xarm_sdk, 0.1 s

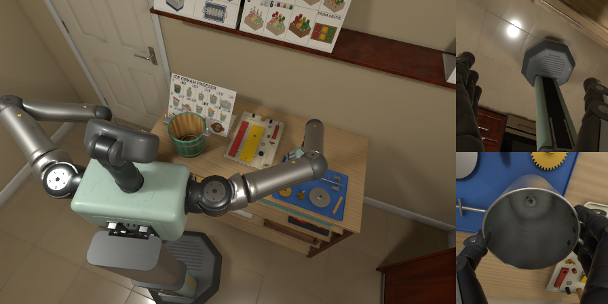R 474 -628 160, -1 1 -100, -1 100 1, 103, tips 0 -62 145, 23 55 147, 0 59 147, -23 54 147. L 382 257 222, 1 0 -100, 14 -99 0, 126, tips 0 76 145, 23 -74 147, 0 -74 147, -23 -74 147. Base. Camera -224 -286 1327, 53 3 -85, 10 -99 3
right.set_servo_cartesian([474.5, -628.5, 159.6, 179.3, -0.3, -179.5])
right.set_gripper_position(693)
right.move_thumb(0.0, -61.6, 145.3)
right.move_index(23.0, 54.6, 147.1)
right.move_middle(0.0, 58.9, 146.8)
right.move_ring(-23.0, 54.2, 147.1)
left.set_servo_cartesian([381.6, 256.7, 221.6, 180.0, -0.5, 8.1])
left.set_gripper_position(850)
left.move_thumb(0.0, 75.7, 144.9)
left.move_index(23.0, -74.1, 146.5)
left.move_middle(0.0, -74.1, 146.5)
left.move_ring(-23.0, -74.1, 146.5)
base.move(0.0, 0.0, 0.0)

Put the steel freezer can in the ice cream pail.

right.set_servo_cartesian([475.3, -624.8, 168.0, 179.4, -0.3, -179.5])
right.set_gripper_position(589)
right.move_thumb(0.0, -35.5, 146.3)
right.move_index(23.0, 40.7, 147.1)
right.move_middle(0.0, 41.9, 147.8)
right.move_ring(-23.0, 41.2, 147.1)
left.set_servo_cartesian([381.6, 257.1, 221.4, 179.9, -0.5, 8.1])
base.move(0.0, 0.2, 0.0)
